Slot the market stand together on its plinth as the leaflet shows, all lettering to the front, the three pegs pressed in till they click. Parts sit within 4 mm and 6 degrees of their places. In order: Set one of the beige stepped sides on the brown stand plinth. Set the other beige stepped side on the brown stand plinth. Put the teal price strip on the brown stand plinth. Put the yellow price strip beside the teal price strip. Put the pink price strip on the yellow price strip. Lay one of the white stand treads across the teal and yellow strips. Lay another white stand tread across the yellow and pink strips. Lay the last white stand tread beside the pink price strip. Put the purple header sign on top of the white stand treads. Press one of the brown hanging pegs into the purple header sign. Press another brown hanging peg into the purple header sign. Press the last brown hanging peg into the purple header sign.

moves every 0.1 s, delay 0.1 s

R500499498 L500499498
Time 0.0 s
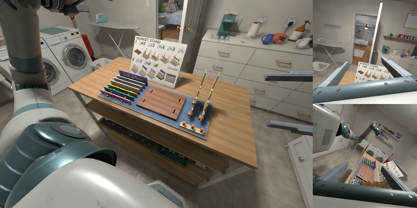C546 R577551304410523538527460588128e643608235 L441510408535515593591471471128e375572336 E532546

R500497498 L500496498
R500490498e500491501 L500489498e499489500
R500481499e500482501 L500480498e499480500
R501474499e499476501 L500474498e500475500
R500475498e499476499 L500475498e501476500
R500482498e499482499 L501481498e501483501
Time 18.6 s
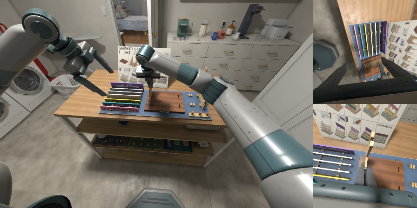C545 R493609401503590543600500493006e566569337 L444577364532590528506468595128e360558305 E504545

R500496498501500500500
R500494498502501500500
hold
hold
R501497499500500500500
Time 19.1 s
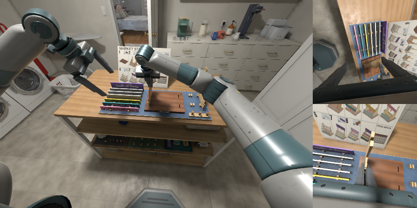C545 R493608401504590544600500492006e566568337 L444577364532590528506468595128e360558305 E504545

R501498499
hold
hold
R501500499
R501502499
R501504499499500500500
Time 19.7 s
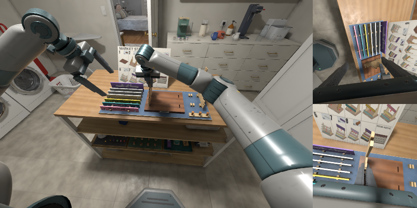C545 R493608401504590544600500492006e565568337 L444577364532590528506468595128e360558305 E504545

R501505499
R501505499
R501505499
R501505499
R501506499
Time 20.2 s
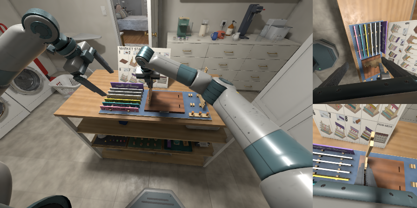C545 R493610401504590543600499492006e565569336 L444577364532590528506468595128e360558305 E504545

R501506498
R501506498
R501504498
hold
R501500499
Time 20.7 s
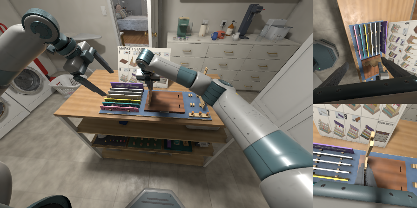C545 R493613401504590543600500492006e566571336 L444577364532590528506468595128e360558305 E504545

hold
hold
R501500499500500500526
hold
hold
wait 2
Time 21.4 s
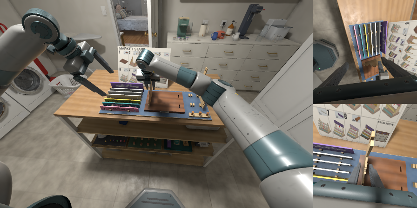C545 R493613401504590543600500492032e566571336 L444577364532590528506468595128e360558305 E504545

hold
hold
R501488496
R501476492
R501459488
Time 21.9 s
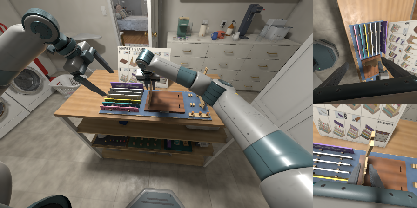C545 R493612401504590543600499492032e566571336 L444577364532590528506468595128e360558305 E504545

R505450485e506468503
R520453485e522465502
R539464488500500500500e541466499
R557479491e557473495
R566489494
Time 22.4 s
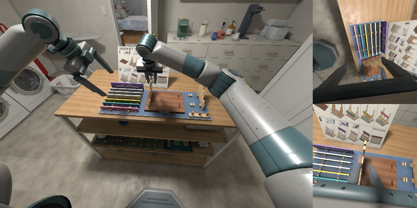C545 R498596396504590544600500493032e572560337 L444577364532590528506468595128e360558305 E504545

R571497496
R571499496
R571500497
R572500496
R572500496
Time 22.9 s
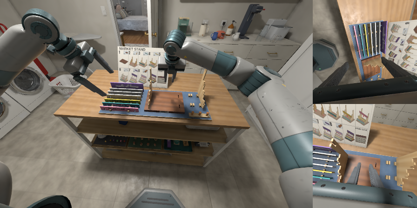C545 R525594395503590544600500493032e598556332 L444577364532590528506468595128e360558305 E504545

R572500496
R572500497
R572500497
R572500497
R570501497
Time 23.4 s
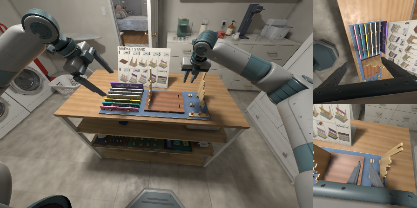C545 R554594394503590544600500493032e620558321 L443577364532590528506468595128e359558305 E504545

R564508500
R554516504
R538525509500500500500
R522530513
R510533515
